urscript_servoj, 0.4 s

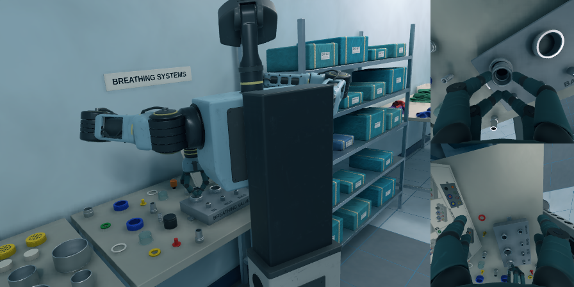R joints 103 61 -91 112 -80 98 45, 434 -243 235, 0 0 -100, -99 -13 0, 112, tips 19 -66 131, 19 66 131, -19 66 131, -19 -66 131. L joints 93 41 -107 130 -98 77 -12, 327 99 87, 0 0 -100, -20 -98 0, 28, tips 19 22 131, 19 -23 131, -19 -6 130, -19 5 130. Torso joints 727. Base. Camera -654 401 525, 90 -36 -25, -39 -92 -9
servoj([1.8050, 1.0632, -1.5821, 1.9604, -1.3931, 1.7047, 0.7800]) # right
rq_move(0) # right
set_thumb([0.019, -0.066, 0.131]) # right
set_index([0.019, 0.066, 0.131]) # right
set_middle([-0.019, 0.066, 0.131]) # right
set_ring([-0.019, -0.066, 0.131]) # right
servoj([1.6318, 0.7186, -1.8695, 2.2749, -1.7054, 1.3403, -0.2115]) # left
rq_move(191) # left
set_thumb([0.019, 0.022, 0.131]) # left
set_index([0.019, -0.023, 0.131]) # left
set_middle([-0.019, -0.006, 0.130]) # left
set_ring([-0.019, 0.005, 0.130]) # left
set_torso([0.727])
set_base([0.000, 0.000, 0.0000])

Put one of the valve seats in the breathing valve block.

servoj([1.8049, 1.0644, -1.5819, 1.9614, -1.3931, 1.7042, 0.7797]) # right
servoj([1.6024, 0.7120, -1.8949, 2.2643, -1.7528, 1.3176, -0.2054]) # left
rq_move(225) # left
set_thumb([0.019, 0.013, 0.128]) # left
set_index([0.019, -0.008, 0.126]) # left
set_middle([-0.019, 0.005, 0.125]) # left
set_ring([-0.019, -0.005, 0.125]) # left
set_base([0.000, 0.000, -0.0002])
